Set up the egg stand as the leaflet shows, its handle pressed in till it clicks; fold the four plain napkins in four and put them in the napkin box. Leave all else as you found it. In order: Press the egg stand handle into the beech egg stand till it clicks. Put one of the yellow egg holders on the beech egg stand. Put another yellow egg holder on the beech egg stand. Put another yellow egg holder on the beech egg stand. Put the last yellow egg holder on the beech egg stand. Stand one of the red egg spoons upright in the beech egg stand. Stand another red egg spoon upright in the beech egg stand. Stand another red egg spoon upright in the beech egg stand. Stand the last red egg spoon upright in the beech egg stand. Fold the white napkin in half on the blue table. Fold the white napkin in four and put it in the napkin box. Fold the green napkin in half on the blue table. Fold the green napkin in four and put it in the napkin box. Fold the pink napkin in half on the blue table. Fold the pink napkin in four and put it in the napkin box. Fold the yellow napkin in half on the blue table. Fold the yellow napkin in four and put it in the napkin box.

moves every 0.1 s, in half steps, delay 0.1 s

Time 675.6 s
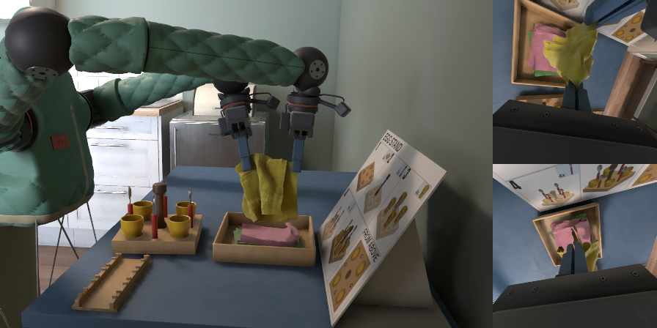C512 R530560492493600501492500400002e412494452 L504560494519592466492466406002e483500638

R492496440 L492498440e491526434
R492498440 L492498440496500500500e490526432
R493498442 L493498442
R494498439 L493498442
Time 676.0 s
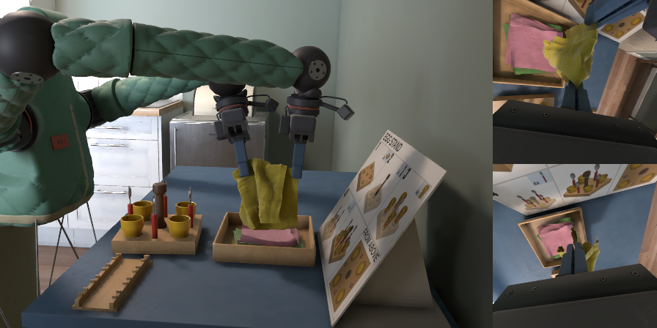C512 R529560479493600501492500400002e409496448 L503560481519591464492465407002e480502626

R494498439 L492498440497500499500
R493498445e504516495 L493498442
R492498448e508514498 L493498447
R494498451 L492500452
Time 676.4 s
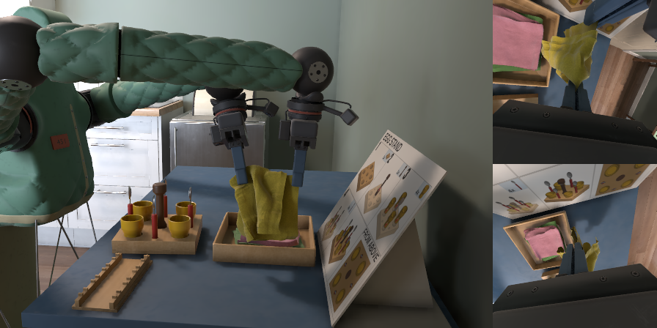C512 R528560466493600501492500400002e405497445 L502561468519591463492464407002e476505613

R494504455 L493506454e477530437
R495522462 L496522463e482534446
R495538471 L496538472e488540457
R498544488 L497544486
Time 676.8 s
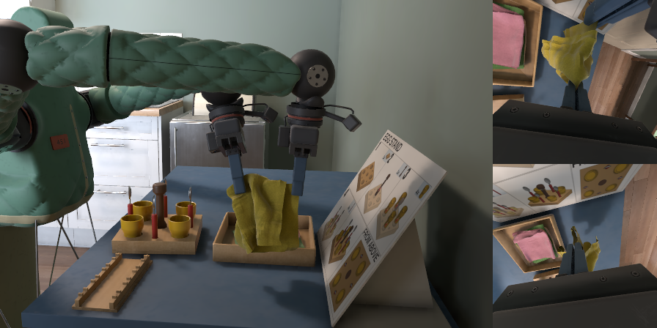C512 R527564456493600501492500400002e404501443 L501565458519591463492464407002e473509604

R499540498 L497540499
R497528504 L498528505
R497514504 L497516504
R499504503 L496504502
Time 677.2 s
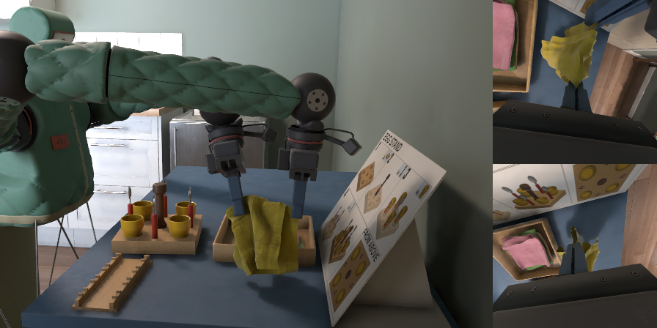C512 R527573455493600501492500400002e404504442 L501573457519591463492463407002e474513604

hold
hold
L497496504498500501500
hold
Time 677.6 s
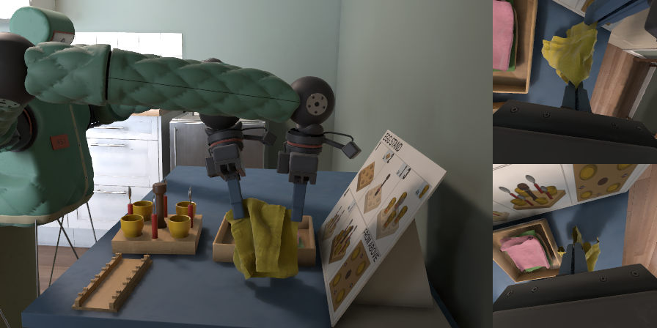C512 R527573455493600501492500400002e405504442 L501574457519591462492463407002e474513604

R496496502
hold
hold
R497494504
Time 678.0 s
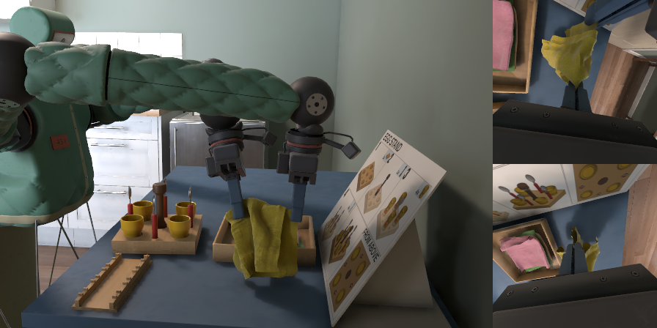C512 R527573455493600501492500400002e404504442 L501574457519591462492463407002e474513604

R498494505 L498494505
hold
hold
hold
